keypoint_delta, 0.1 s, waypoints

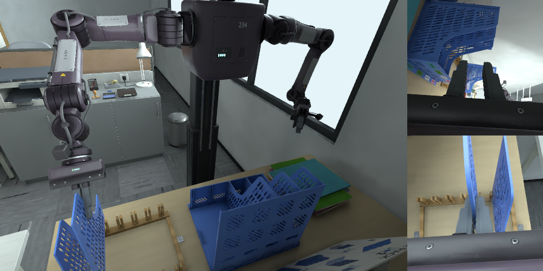R -261 433 327, 25 77 -59, -92 0 -38, 2. L 454 461 835, -39 14 -91, -6 -99 -13, 20. Base. Camera 728, 2 53 85, 100 -4 0

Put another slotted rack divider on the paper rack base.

R515490506494501498502501502 L500500500501500500500500500 B500500500
